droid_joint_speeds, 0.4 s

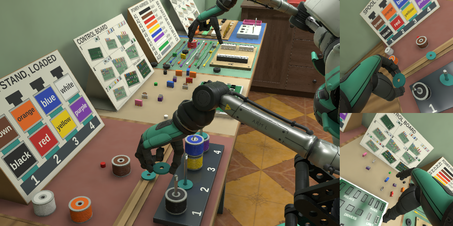R joints 119 71 -80 108 -100 82 -143, 553 -302 1027, -1 0 -100, 100 -1 -1, 96, tips 15 -12 123, 23 106 124, 6 106 125, -10 40 67, -21 39 60. L joints 97 97 -70 115 83 -67 21, 493 424 950, 1 2 -100, -100 -1 -1, 32, tips 15 -21 124, 23 -68 125, 6 -68 125, -9 -40 59, -21 -40 53. Torso joints 156. Base. Camera 279 1048 1436, 26 -84 -47, -96 -30 0

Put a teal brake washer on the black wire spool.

[-0.01, 0.00, -0.01, 0.00, 0.00, -0.01, 0.00, 0.00, 0.000, 0.000, 0.000, 0.000, 0.000, 0.000, 0.000, 0.000, 0.000, 0.000, 0.000, 0.000, 0.000, 0.000, 0.000, 0.25, 0.16, -0.19, 0.27, 0.00, -0.06, 0.11, 0.82, 0.000, 0.000, 0.000, 0.000, 0.000, 0.000, 0.000, 0.000, 0.000, -0.001, -0.001, -0.003, -0.001, -0.002, -0.005, 0.002, 0.000, 0.000, 0.000]
